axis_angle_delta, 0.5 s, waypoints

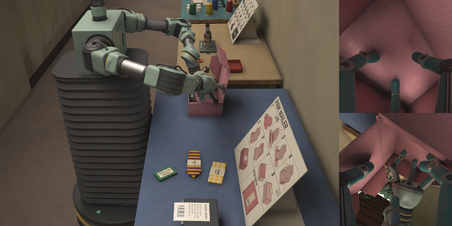R 508 5 123, 19 81 -56, -98 15 -12, 95, tips 0 -53 147, 49 28 147, -49 28 146. L 478 81 21, 26 -4 -96, 95 -15 26, 67, tips 0 42 144, 36 -21 144, -36 -20 144. Base. Camera 433 -1546 980, -7 84 -54, 100 6 -4

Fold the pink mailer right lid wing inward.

right position: 0.2 0.0 -0.1; rotation: 0.41 0.66 -0.63 0.2; gripper: 9.8; thumb: 0.0 -0.7 -0.1; index: 0.0 0.0 0.0; middle: 0.0 0.0 0.0
left position: 0.0 0.1 -1.1; rotation: 0.09 -0.99 -0.13 0.2; gripper: 7.9; thumb: 0.0 -0.1 -0.1; index: 0.6 -0.4 0.2; middle: -0.8 -0.7 0.2
base: 0.0 0.0 0.0
